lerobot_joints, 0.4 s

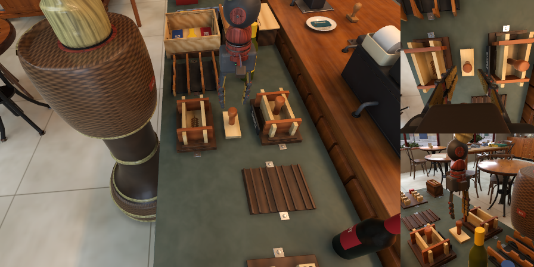R joints 11 18 39 100 0 23 -110, 504 -93 136, 0 0 -100, 99 15 0, 56. Torso joints 369. Camera 490 -616 645, -12 59 -80, 99 12 -6
{"j1.pos": 11.2, "j2.pos": 17.6, "j3.pos": 39.4, "j4.pos": 99.9, "j5.pos": -0.2, "j6.pos": 22.9, "j7.pos": -109.6, "grip.pos": 42, "t1.pos": 368.6}

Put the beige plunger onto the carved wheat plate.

{"j1.pos": 11.2, "j2.pos": 18.5, "j3.pos": 40.1, "j4.pos": 99.5, "j5.pos": 0.5, "j6.pos": 21.2, "j7.pos": -110.5, "grip.pos": 42, "t1.pos": 368.6}
